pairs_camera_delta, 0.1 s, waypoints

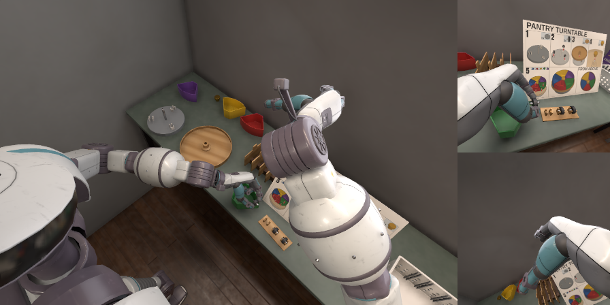R 169 -130 624, -20 -36 91, 97 -22 13, 119, tips 21 -14 152, 30 130 154, 6 130 154. L 100 186 992, 47 80 37, -70 59 -40, 9, tips 21 -37 153, 23 -78 155, 9 -54 80. Base. Camera 1024, -1 -57 -82

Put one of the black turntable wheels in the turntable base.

R: position x=+0 y=+0 z=+0 rotation rx=-0.1 ry=+0.0 rz=+0.1 thumb thumb_x=+0 thumb_y=+0 thumb_z=+0 index index_x=+0 index_y=+0 index_z=+0 middle middle_x=+0 middle_y=+0 middle_z=+0 | L: position x=-55 y=-56 z=+17 rotation rx=-1.5 ry=-1.7 rz=-5.0 grip=-9 thumb thumb_x=+2 thumb_y=-16 thumb_z=-5 index index_x=+2 index_y=+17 index_z=-5 middle middle_x=+0 middle_y=-1 middle_z=-2 | base forward=+0 left=+0 turn_left=+0.0
